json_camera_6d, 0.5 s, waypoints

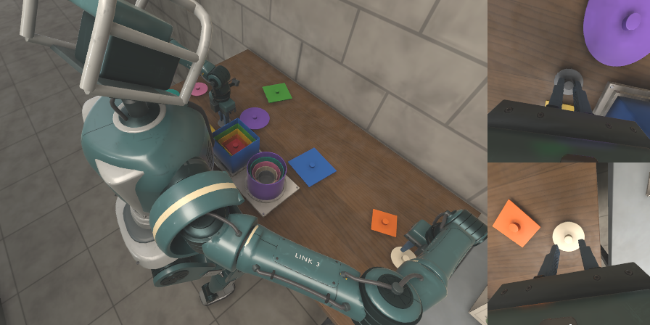R 467 254 725, 2 56 83, 63 64 -45, 37. L -79 -175 1075, 3 56 83, 62 64 -46, 18. Base. Camera 811, -2 -56 -83
{"right": {"position": [0.467, 0.254, 0.725], "rotation": [0.779, -0.527, 0.340, 0.627, 0.637, -0.448], "gripper": 0.037}, "left": {"position": [-0.079, -0.175, 1.075], "rotation": [0.783, -0.526, 0.332, 0.622, 0.637, -0.456], "gripper": 0.018}, "base": [0.000, 0.000, 0.000]}

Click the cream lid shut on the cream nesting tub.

{"right": {"position": [0.467, 0.254, 0.725], "rotation": [0.779, -0.527, 0.342, 0.627, 0.636, -0.449], "gripper": 0.038}, "left": {"position": [-0.079, -0.188, 1.055], "rotation": [0.783, -0.527, 0.331, 0.622, 0.637, -0.456], "gripper": 0.012}, "base": [0.000, 0.000, 0.000]}
